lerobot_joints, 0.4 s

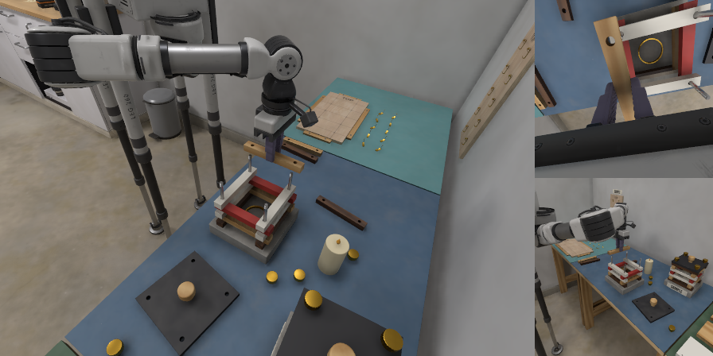R joints 62 106 -81 124 -72 88 45, 628 16 215, 1 0 -100, 31 -95 0, 21. Torso joints 653. Base. Camera 985 -347 613, -52 51 -69, 66 75 6
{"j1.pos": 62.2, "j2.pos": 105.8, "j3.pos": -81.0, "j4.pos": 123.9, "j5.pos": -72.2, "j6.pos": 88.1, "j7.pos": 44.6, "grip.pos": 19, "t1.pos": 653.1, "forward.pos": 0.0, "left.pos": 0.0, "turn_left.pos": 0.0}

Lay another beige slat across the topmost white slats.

{"j1.pos": 63.2, "j2.pos": 105.0, "j3.pos": -82.3, "j4.pos": 124.4, "j5.pos": -73.6, "j6.pos": 87.5, "j7.pos": 43.8, "grip.pos": 12, "t1.pos": 653.1, "forward.pos": -0.2, "left.pos": 0.1, "turn_left.pos": 0.0}
